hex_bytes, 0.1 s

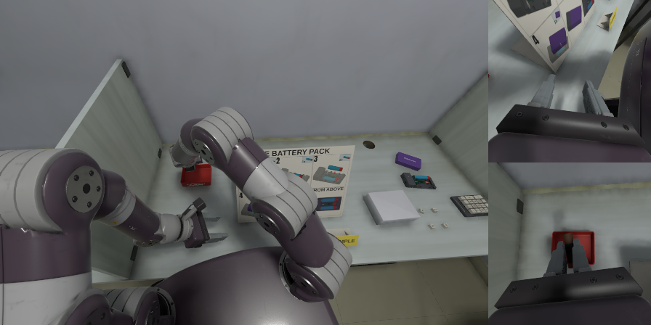R -213 636 503, -13 82 55, 97 0 24, 17. L -77 619 223, 65 71 27, 40 -1 -92, 54. Base. Camera 773, 0 79 61, 100 0 0

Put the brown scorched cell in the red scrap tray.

7C87D688E7FC7E1800FFA7FD7FD7FE8008008006D1800800800
